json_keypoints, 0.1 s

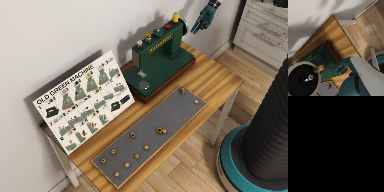R 500 -437 183, 56 82 -9, 12 -19 -97, 68, tips 15 5 125, 23 88 126, 6 89 125, -10 41 65, -21 40 59. Base. Camera 796 826 1222, -1 -61 -80, -100 1 0
{"arm": {"points": [432.5, -535.4, 193.9, 494.2, -428.0, 225.6, 504.9, -445.1, 139.8], "thumb": [15.3, 5.3, 124.5], "index": [23.3, 88.1, 125.6], "middle": [6.2, 88.6, 125.4], "ring": [-10.1, 41.2, 65.1], "little": [-21.3, 39.7, 58.8]}, "base": [0.0, 0.0, 0.000]}

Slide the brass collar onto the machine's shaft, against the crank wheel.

{"arm": {"points": [422.1, -526.8, 194.5, 467.9, -410.1, 219.4, 487.6, -433.3, 136.9], "thumb": [15.2, 5.5, 124.5], "index": [23.3, 87.9, 125.6], "middle": [6.3, 88.1, 125.4], "ring": [-10.1, 40.2, 65.5], "little": [-21.3, 38.7, 59.8]}}
